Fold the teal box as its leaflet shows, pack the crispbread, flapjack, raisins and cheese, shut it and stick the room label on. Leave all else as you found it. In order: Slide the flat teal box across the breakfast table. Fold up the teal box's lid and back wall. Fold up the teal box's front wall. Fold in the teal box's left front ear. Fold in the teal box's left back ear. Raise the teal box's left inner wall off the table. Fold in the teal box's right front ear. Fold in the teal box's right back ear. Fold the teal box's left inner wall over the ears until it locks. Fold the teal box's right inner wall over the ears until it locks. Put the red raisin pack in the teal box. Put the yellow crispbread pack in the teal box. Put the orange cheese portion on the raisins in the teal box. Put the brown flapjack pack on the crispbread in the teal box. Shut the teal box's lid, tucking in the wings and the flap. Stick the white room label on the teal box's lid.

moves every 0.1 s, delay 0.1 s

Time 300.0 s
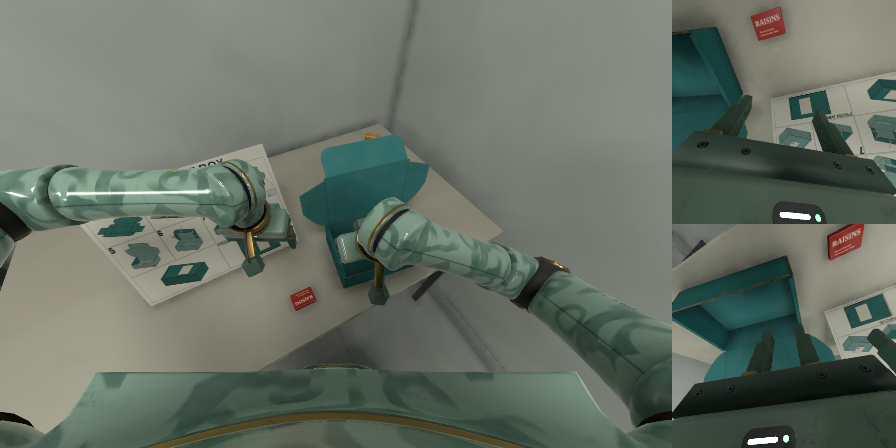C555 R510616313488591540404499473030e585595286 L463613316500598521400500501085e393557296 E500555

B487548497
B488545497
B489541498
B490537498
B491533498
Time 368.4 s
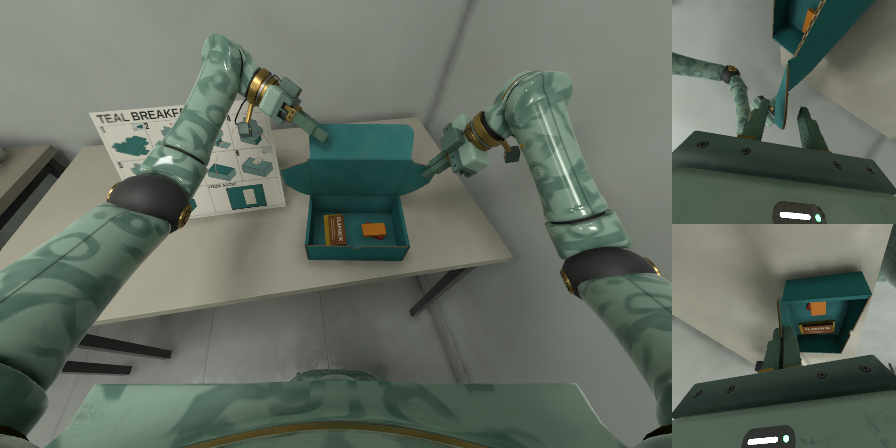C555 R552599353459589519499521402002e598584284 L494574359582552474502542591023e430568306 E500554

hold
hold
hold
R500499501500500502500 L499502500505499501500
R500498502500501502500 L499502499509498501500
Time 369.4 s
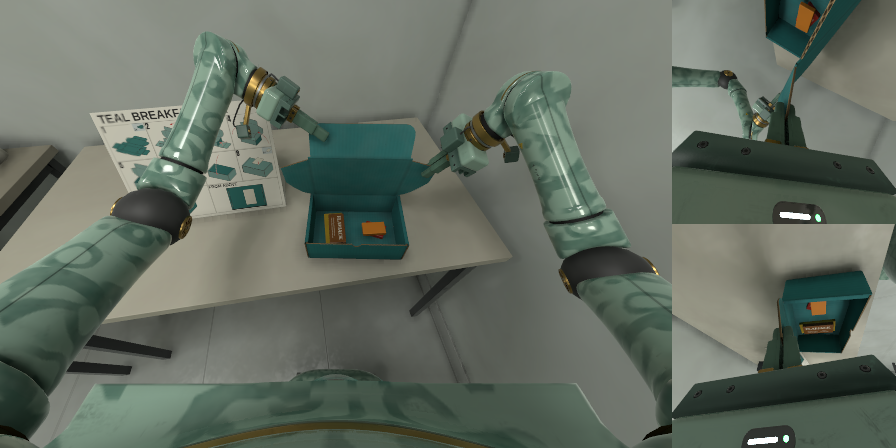C555 R552599354459589520497521402002e598584285 L494573357583554483503526597002e428575303 E500554

R500498502498499502500 L498504499512498499500
R501498503496500502500 L499504499512499499500
R501498503496500502500 L499504498512499499500
R501498503495500502500 L499505497511499499500
R500498503495500501500 L499505497511499499500
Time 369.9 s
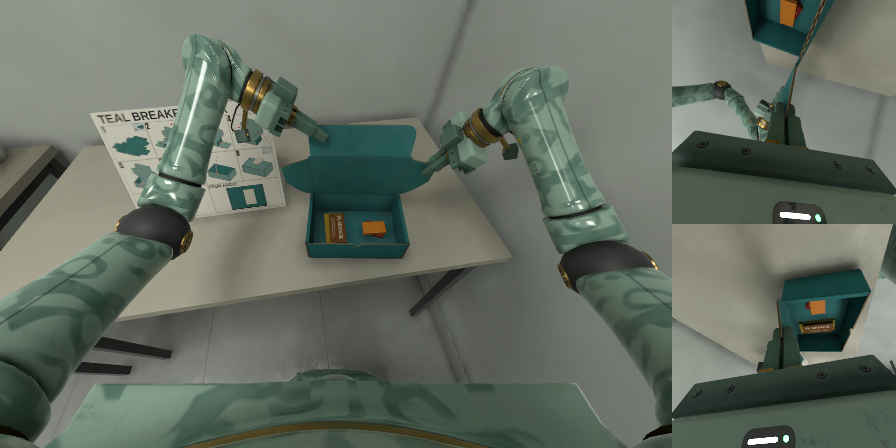C555 R552599356458589517498518402002e597582287 L494572355583555496502506600002e427581300 E500554

R501498502494500501500 L499505498513500498500
R501499502494500502500 L499506498516500498500e506521487
R501499503494500502500 L499506498517501497500e509523485
R501499503494500502500 L499506499516501497500
R501499504494501501500 L499507500516501497500
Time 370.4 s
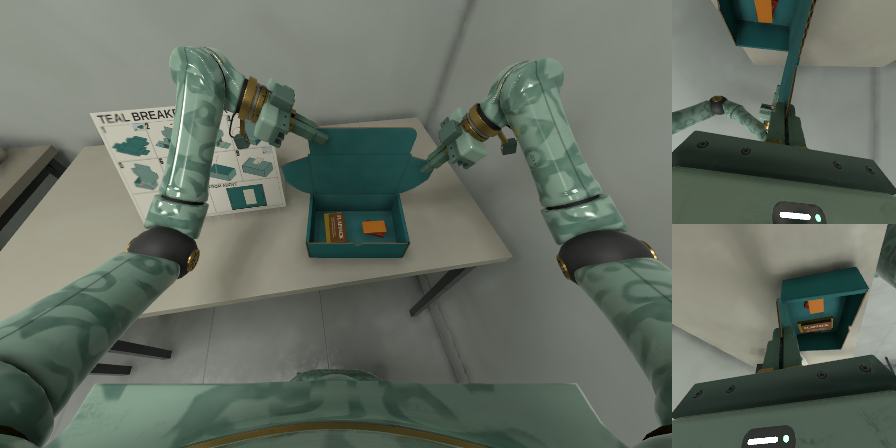C555 R552599357458590512498512401002e596579290 L494572354584553511501478597002e429590294 E500554

R501499503494501501500 L499507499516501497500
R501500503495500501500 L499508499516501497500
R501500503495500501500 L499508500516501497500
L499508500516502497500e514519482
L499509500515502497500
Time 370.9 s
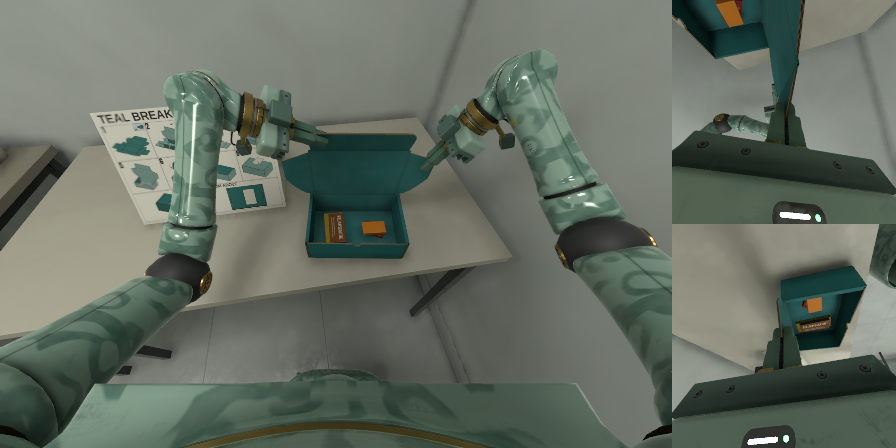C555 R552598359458591505498505400002e595576293 L494573354586545526501448585002e433598287 E500554

L499509500515501497500
R501500501 L499509501516501496500
L499509502516501496500
R501500501500500501500 L499509502515501496500
L500508501513501497500e514511483
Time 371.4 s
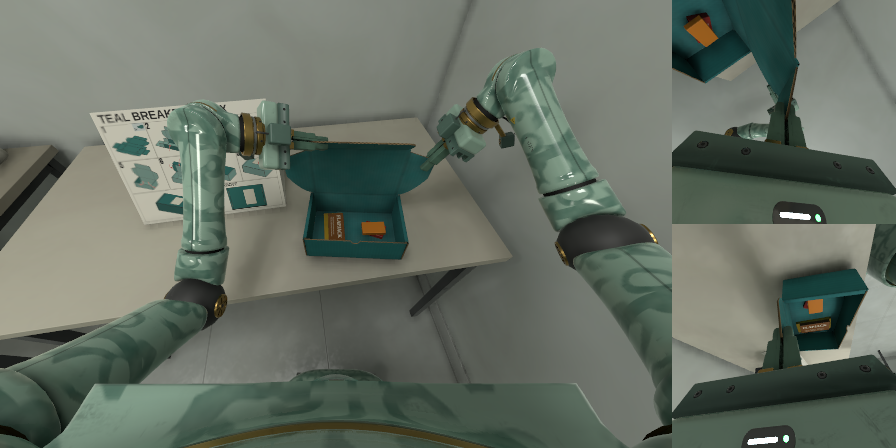C555 R552598359458591505498504400002e595576293 L494575354588534534502426567002e438604280 E500554

L500507499511500497500
L500506499509500497500
L500506499509500497500
L500506499509500497500
L500506499509500497500
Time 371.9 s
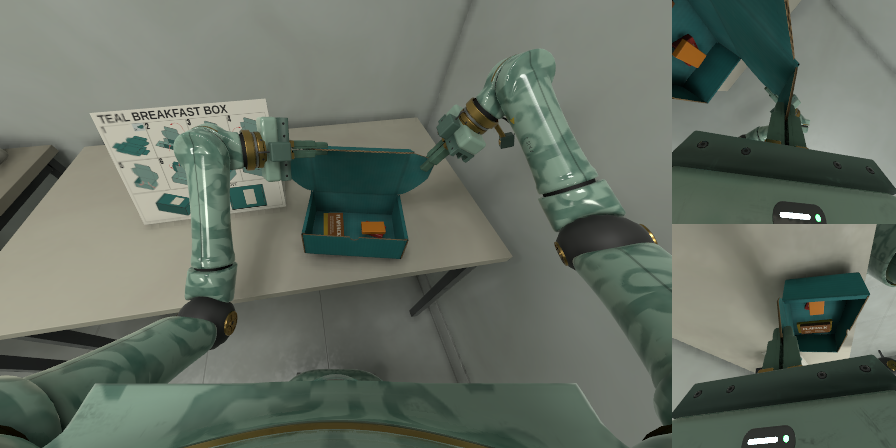C555 R552599359458591505497504400002e595576293 L494577353589524539502413549002e443608274 E500554

L500506499509501497500
L500506499509501497500
L500505499509501497500e510505490
L500505498509501498500e511504490
L501505499509502498500
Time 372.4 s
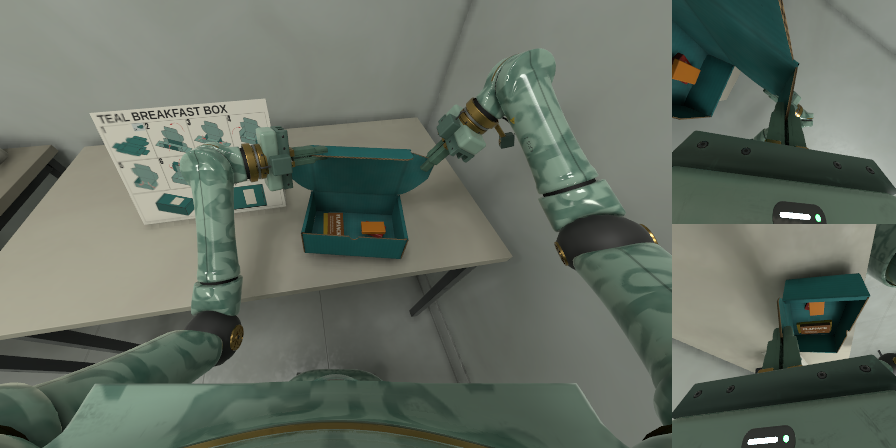C555 R552599359458591504498504400002e595576293 L494579352589515543501405530002e447611268 E500554

L500505499510502498500
L500506498510502498500
L500506498510502498500
L500505499509502498500
L500505499509503498500
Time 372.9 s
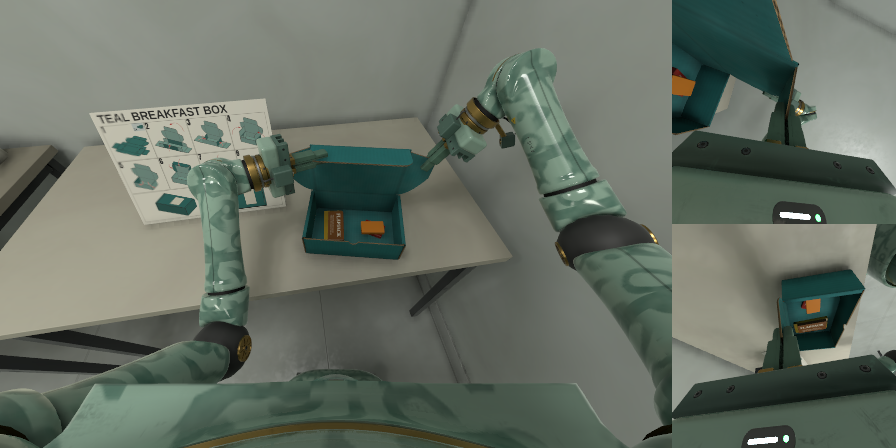C555 R552599359458591505498504400002e595576293 L494581352590506544500401513002e450612264 E500554

L500505499509503499500e496502497
L500505499510503499500e491503497
L500505499510503499500e492502498
L500505498509503499500
L500503498506503500500
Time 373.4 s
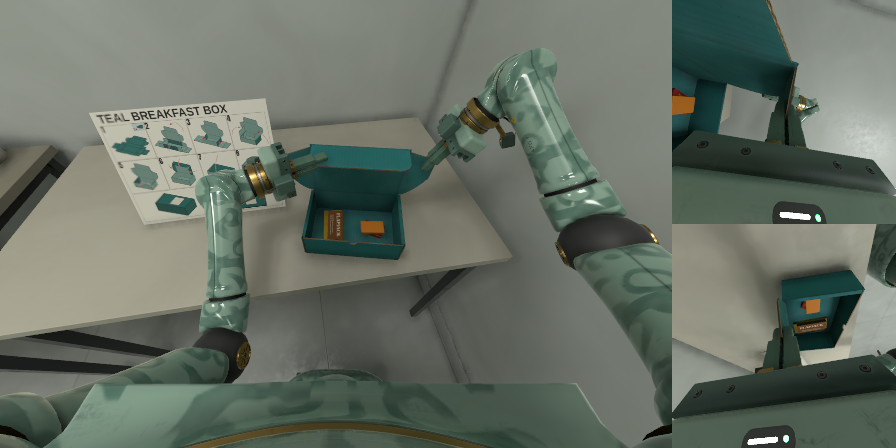C555 R552599359458591504498504400002e595576292 L494583352590496543499400494002e450613261 E500554

L500502498
hold
hold
L500502498504503500500
L500504499509503500500
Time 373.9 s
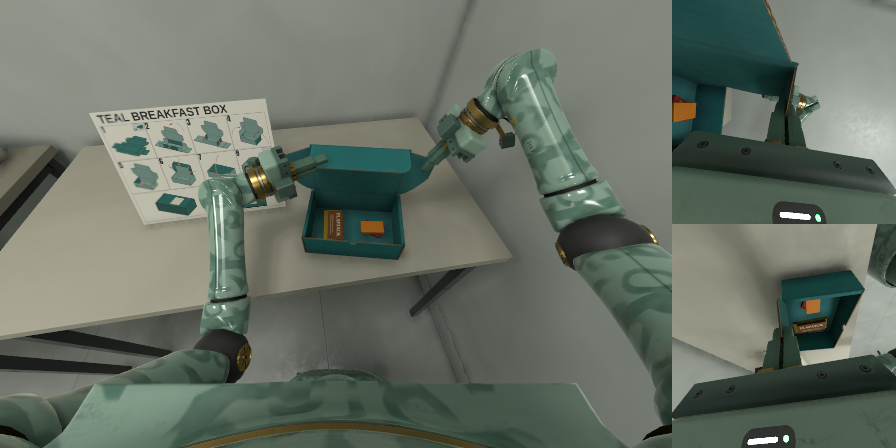C555 R552599359458591505498504400002e595576292 L494584352590494543499401488002e450613261 E500554

L500505499511503500500
L500504499511503501500
L500504499510503501500
L500504499511504501500
L500504499511504502500
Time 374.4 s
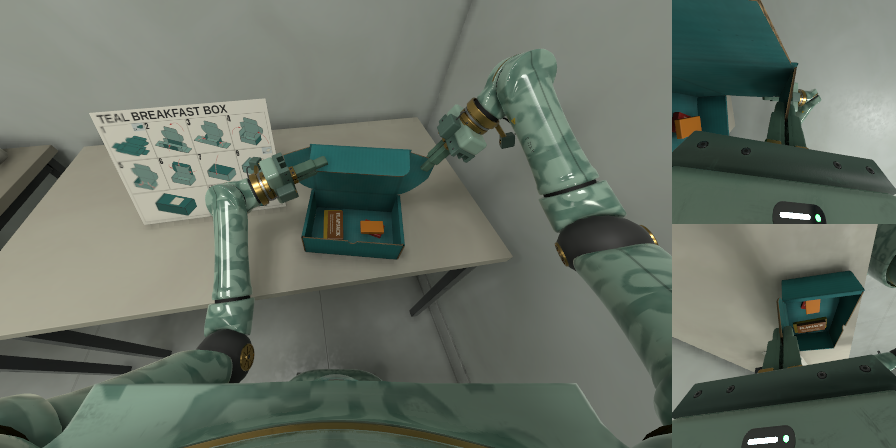C555 R552599359458591505498505400002e595576292 L494586353591485540497405470002e451613261 E500554

L500503498509503502500
L500500497500502502500
L500496496489502502500
L500494497483501501500e493501501
L500494497481501501528e493501502
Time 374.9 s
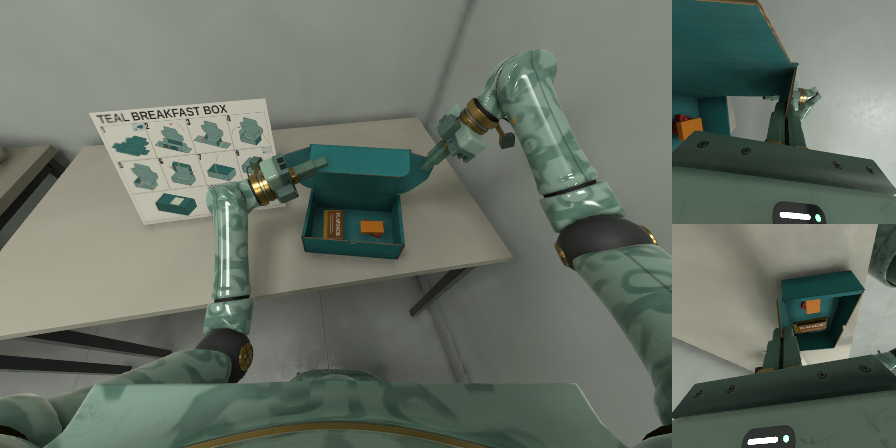C555 R552599359458590505498505400002e595576292 L494585352591489541498402478002e450613261 E500554

L500494498481501501500
L499493498481500500500
L495492497482499500500
L489492494482499501500
L475488489481499501500e471499505
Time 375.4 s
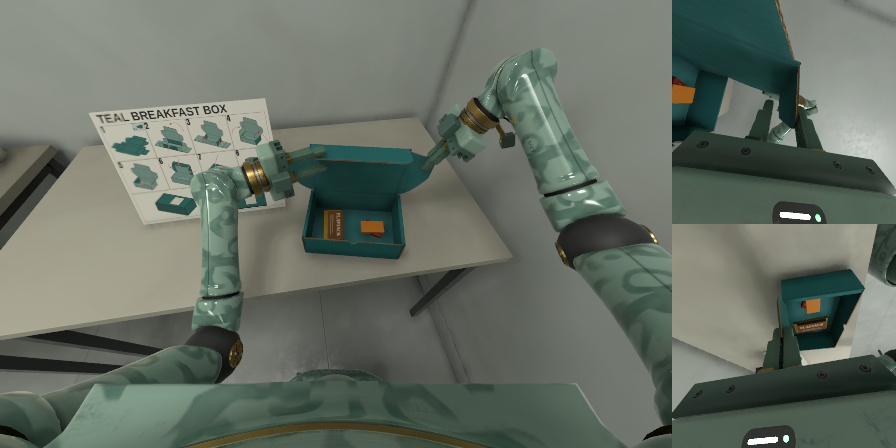C555 R552599359458590505497504400002e595576292 L492581351590505543500401512030e443613263 E500554

L463486484481499500500e460498504
L461487487481498501500e456496506
L468491492482497503510e459492510
L480495499483497505500e467488513
R500499499 L490499503483496507500e474486516
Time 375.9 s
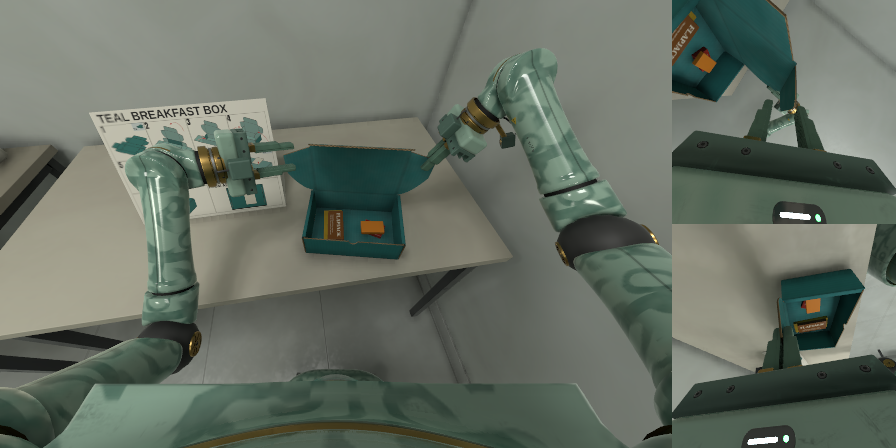C555 R552599359457590505497504400002e595576292 L476577346588521543502409541040e427612266 E500555

L494502506484495508500
L494503507484494509500
L494503508484494509500
L495502508484494509500
L496503508484495509500
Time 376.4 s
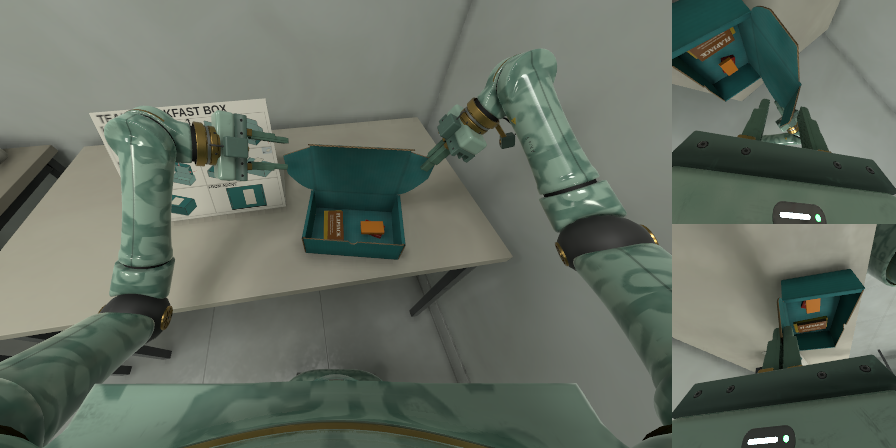C555 R552599359457590505497504400002e595576292 L473578350578548540509428569040e413601277 E500554

L495503508483495509500e488476523
L495503509483494509500
L495503509484494509500
L495503508484494509500
L495503508484494508500
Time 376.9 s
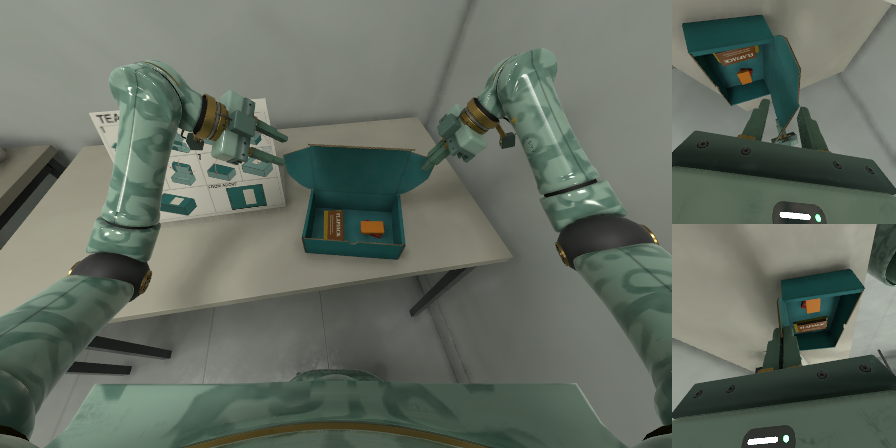C555 R552599359457590505497504400002e595576292 L470580355564571530511453588040e408587289 E500554

L495502508484494508500
L495502508484495509500
L495503508484495509500
L496503507484494509500
L497504506484494509500
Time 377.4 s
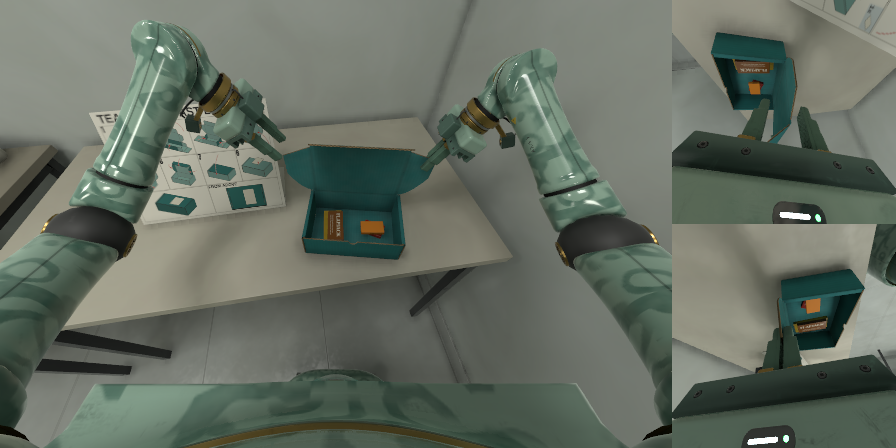C555 R552599359457590505498504400002e595576292 L468582360550586513506482598040e409572299 E500554

L499506506485495508500
L505518505490496505500
L511530504e517512502
L513533502499500501500e517520497
L512526501
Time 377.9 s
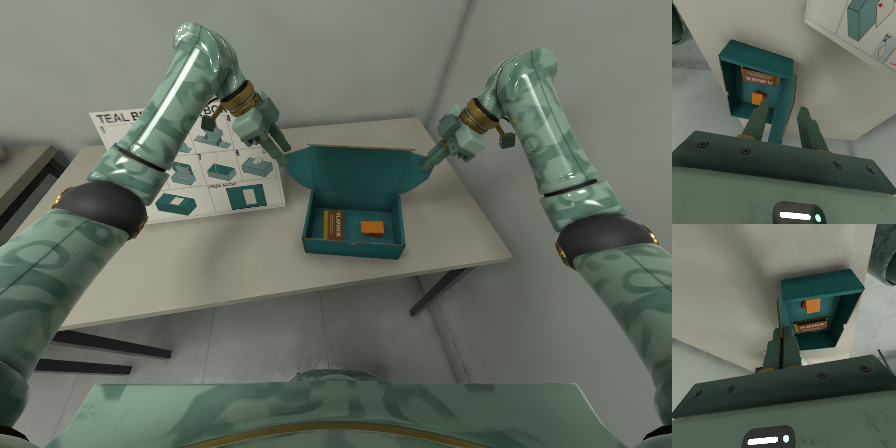C555 R552599359457590505498504400002e595576292 L471593362542591501502498600040e416571302 E500555

L507514500
hold
L500499499
L500499499500499500460
hold
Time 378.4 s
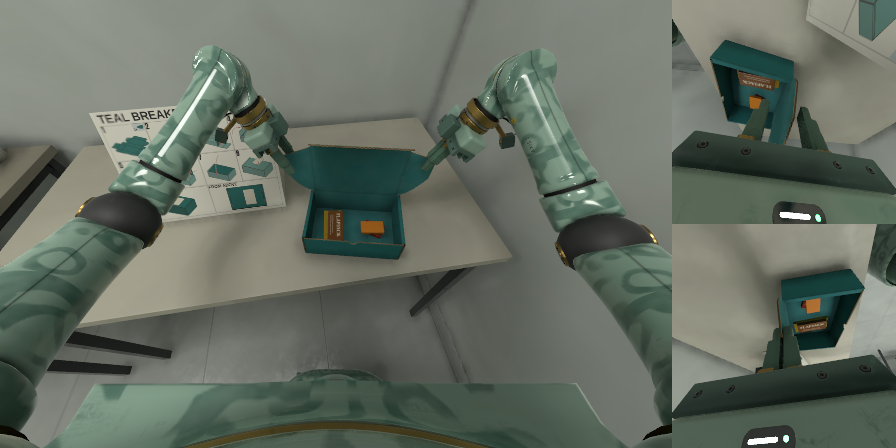C555 R552599359457590505498504400002e595576292 L473597362542591501502498600035e418573302 E500554

hold
hold
hold
hold
R499499499502504500500 L501499497501494499500
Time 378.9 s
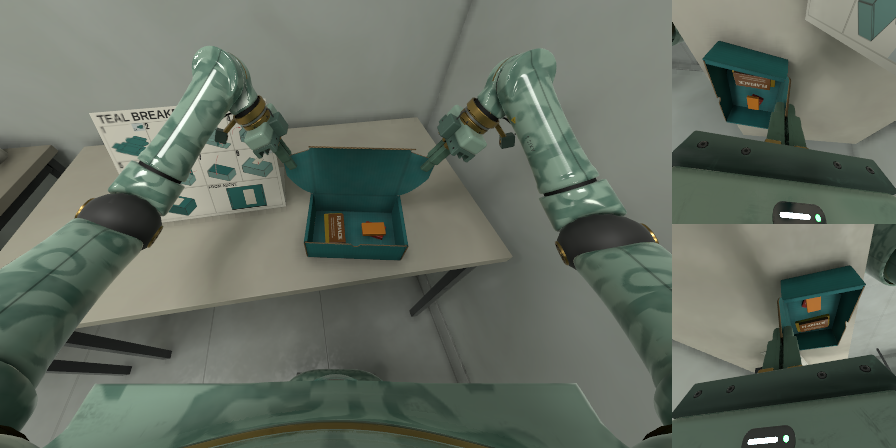C555 R552599359457590503498503400002e595576293 L473597363542591502501497600002e418573301 E500554

R498499497503509500500e503511492 L502499495502487498500
R498500495503511500500 L503499492501482498500
R497500495502512500500 L503499492499481498500
R497500495502515500500 L504499492499480498500
R496500494501518501500 L505499492499480498500
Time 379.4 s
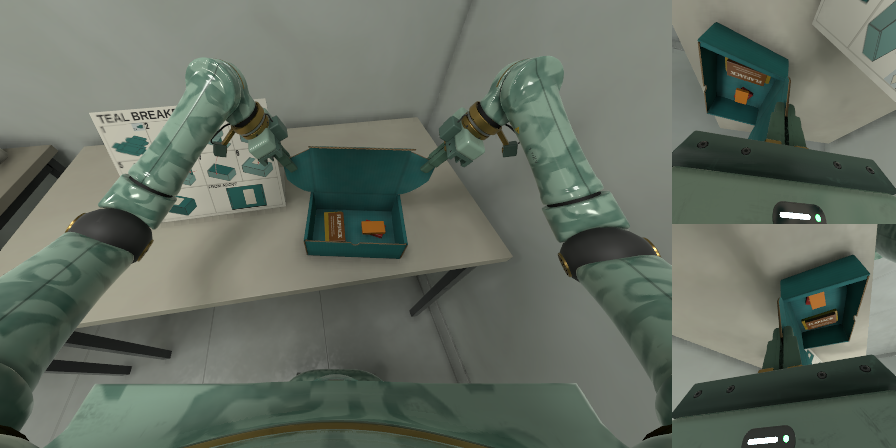C555 R552599357459590515477506403002e597580288 L473597360540590518471494596002e412578297 E500554

R496500492501520501500 L505499491498480498500
R496500492500521501500 L506500492498480498500e498506495
R495501493500520501500 L506500493498480498500e500506496
R494501493500520501500 L506500493499480498500e501504498
R494501493500520501500 L506499493499481498500e501502499
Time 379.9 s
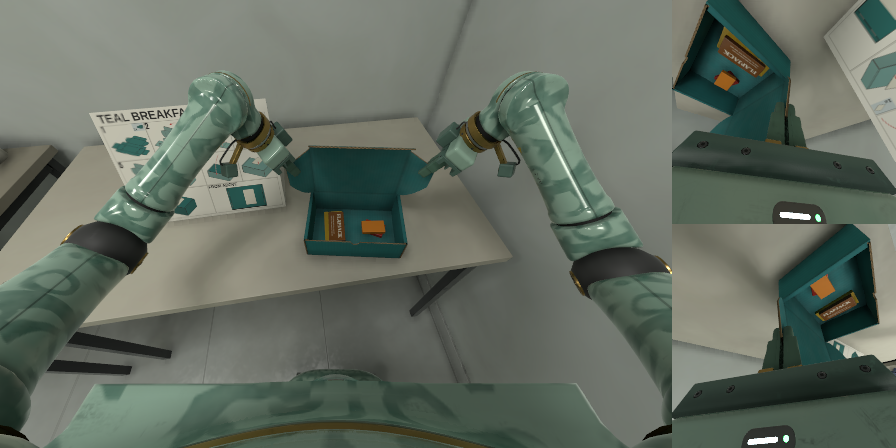C555 R551599354464589528447505415002e601582283 L475597357534589530441495581002e410581295 E500554

R494500493500520501500 L506499493499480498500
R494500494500520501500e499505497 L507499494499480498500
R494501494500520501500 L507500495499480498500
R493500495500520501500 L507499496499480499500
R493500496500520501500 L507499496499480499500
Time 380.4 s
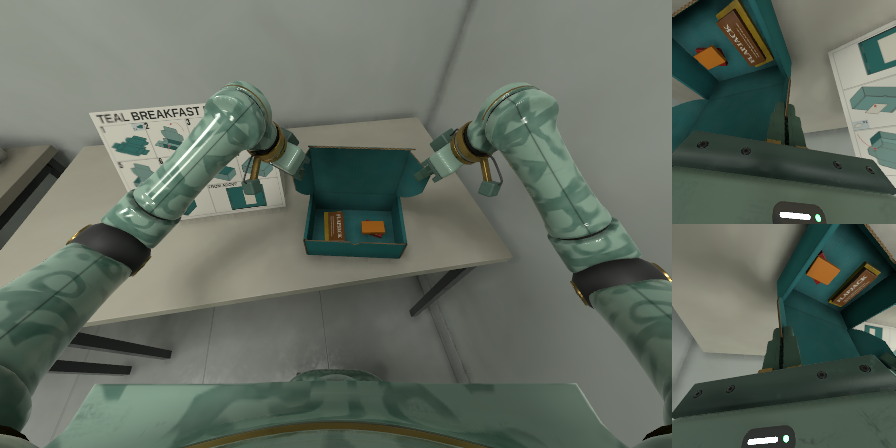C555 R548599351477589540418504443002e601585281 L478597354522588542414497551002e412581295 E500554

R493500496500520501500 L507499496499480498500
R493500496500520501500 L507499497500480498500
R493500497500521502500e491502506 L507499498500480499500
R494500498500520502500 L507499498500480499500
R494500498500520501500 L507499499500480499500e517497506
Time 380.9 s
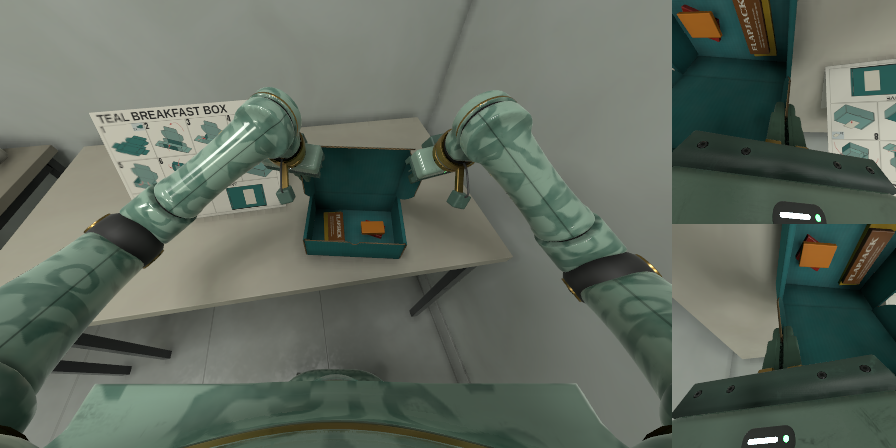C555 R544599349491588546403502476002e598584284 L482597353508588547402499517002e418579298 E500554

R493500499500520501500 L506500498501481498500
R493500499500520501500 L503503493507487499500
R492501498501518502500 L500507488514493500500
R495503491506511502500 L498509487519497501500
R498507486510506501500 L499512485520498501500
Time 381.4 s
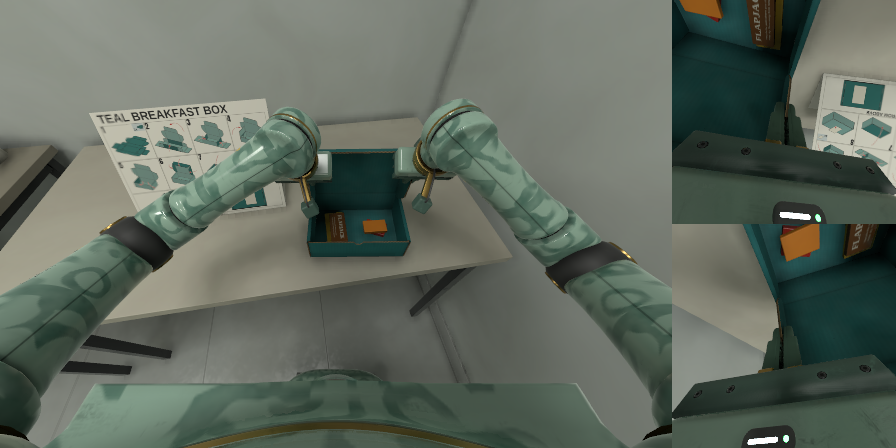C555 R541599348504584554400501507003e594585286 L483598349502580560400503500002e419584296 E500554

R500510484512503500500 L499514485520499501500
R501511485512503500500 L499515485519499501500
R500513486513503501500 L499517486519499501500
R501513487513503501500 L499518487519499501500
R501514488513503502500 L499518488518499500500
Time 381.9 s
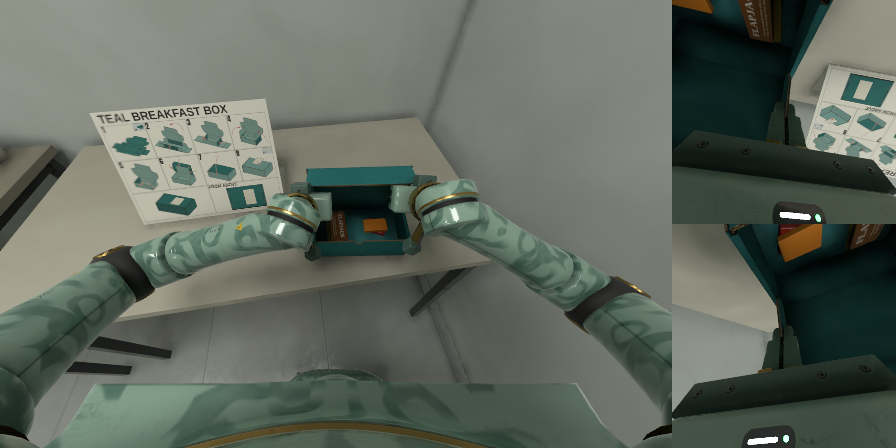C555 R540604342506564576400500507002e600592276 L483604343502557582400503500002e413590289 E500554

R501514489513502502500 L498519489517499500500
R500515490513502502500 L498520490517499500500e495508490
R500515491513502502500 L498521491517499500500
R501516492513502502500 L498521492517499500500
R501517493512502502500e501506488 L499520494515499500500
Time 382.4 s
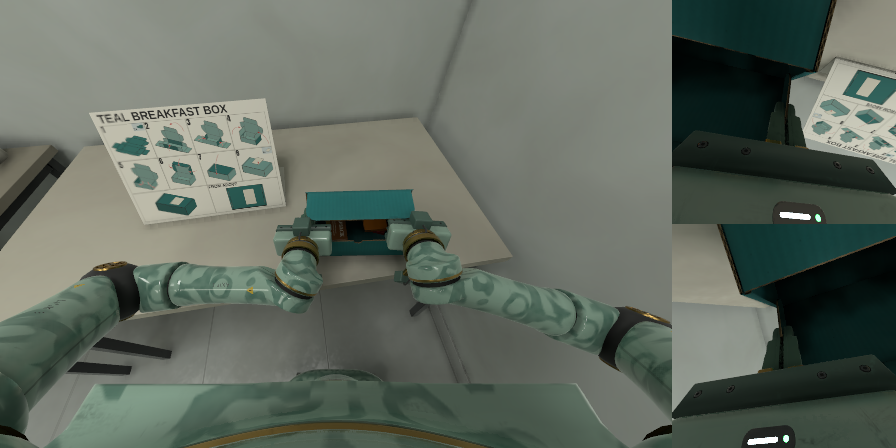C555 R540612336506533594400500507002e605596263 L483612338503523597400504502002e409595282 E500554

R501517494513502503500e499506490 L499515495509499500500
R501516495511502503500 L499508497502499500500
R501509497508501501500
hold
R501501499503501500500
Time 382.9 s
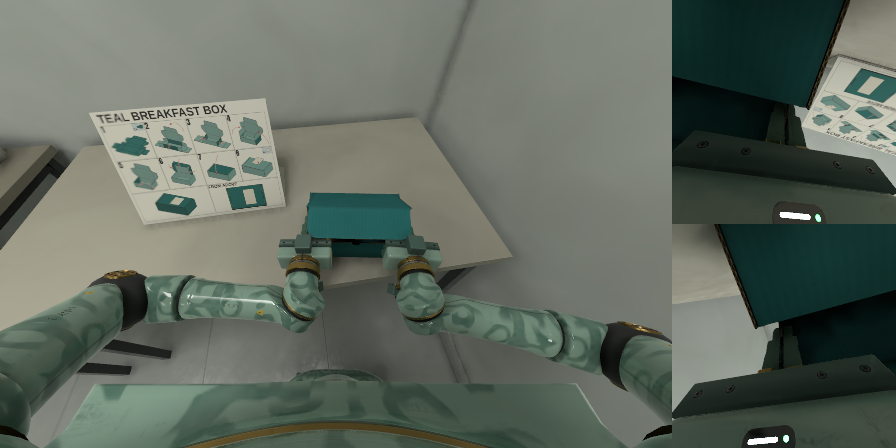C555 R540618333506518598400497507002e605598259 L483616337502512599400503502002e410597280 E500554

R501501500
hold
L499501500496500499518
hold
hold
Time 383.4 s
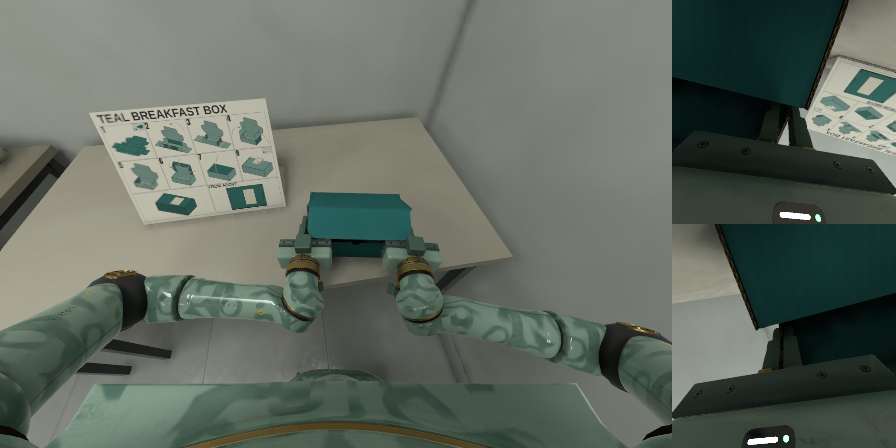C555 R540619333507516598400497508002e605598259 L483616337503514599400504502020e410597280 E500554

hold
R500498500500500501500 L500501498
R500494502496500501500 L500500491498498500500
R501490505492499501500 L501498481496497499500
R501488506490499502500 L501495472e503511487
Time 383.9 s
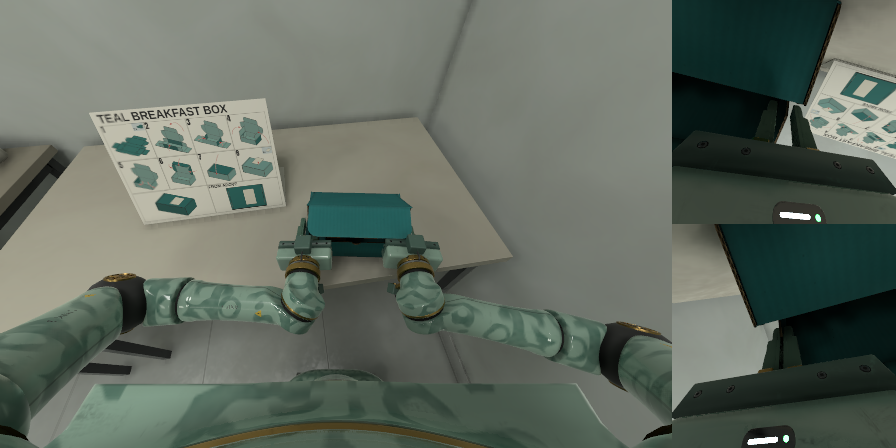C555 R540617334507521598400497508002e605598259 L483616334501517599400504500020e410598279 E500554

R500489506491499502500 L497495471498499500500e497508487
R500492504 L478497483495502501500e474492492
R500496501499500501500 L458498499491505502500e451472498
L454497515487506505500e446457506
L461495524485506508500e457453510
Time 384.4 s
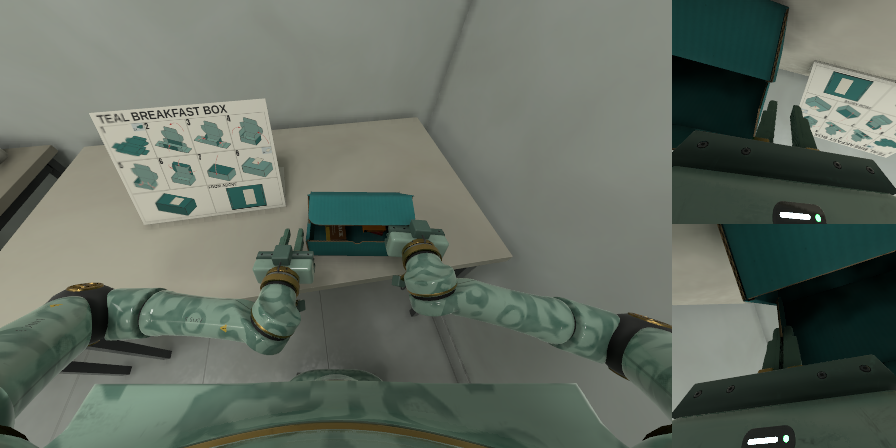C555 R541614336506532595400497507002e606596262 L470614328505530595400502505020e395591275 E500555

R500499500 L471491529484507510500
R500499500501500501500 L478488528485507511500
R500499500 L485485524487508511500
L490484521488510512500
L494483519488511513500
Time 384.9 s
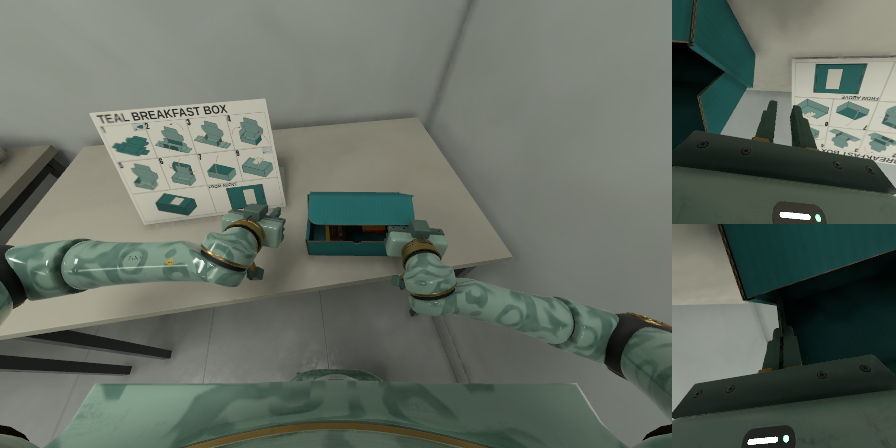C555 R540614336506532595400497507002e606596262 L459608341509554584403485520020e383571281 E500554

L497483518489511513500
L500481515490511513500e502469516
L502480511490511513500
L504478507491512514500
L507477503493513514500
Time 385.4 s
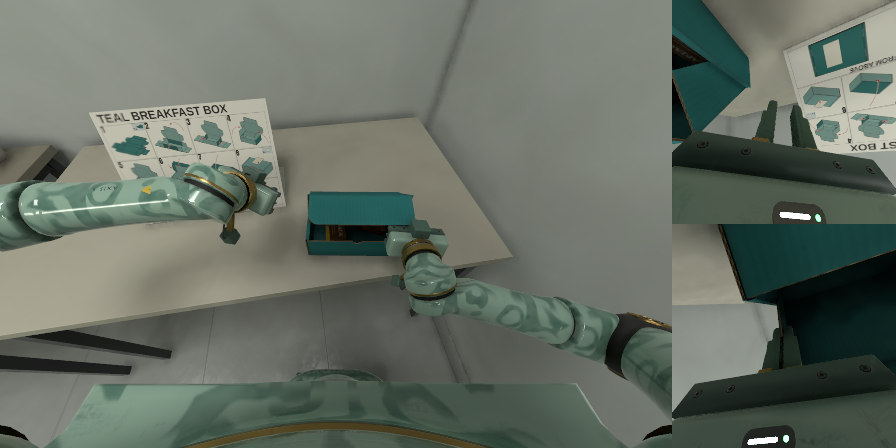C555 R540614336506532595400497507002e606596262 L459598348509570570416468543020e384555289 E500554

L509476499494513514500
L511475497494513513500
L512475496494513513500
R500499500501500502500 L513477495494513513540
L518478493496513514540
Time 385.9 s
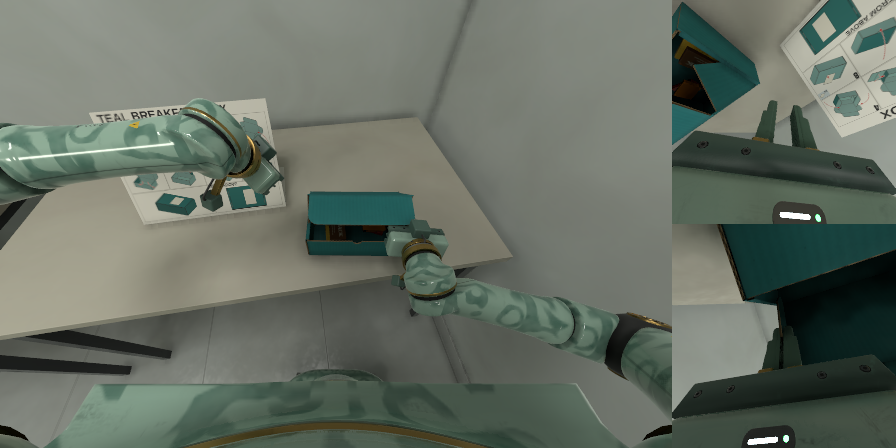C555 R540614336506532595400496507002e606596262 L465586347507579561438456565041e391543296 E500554

R500499499501500501500 L523479491498513514524
L530480488501514514500
L535482485503514514500
L539483483503514514500
L540483483503513514500
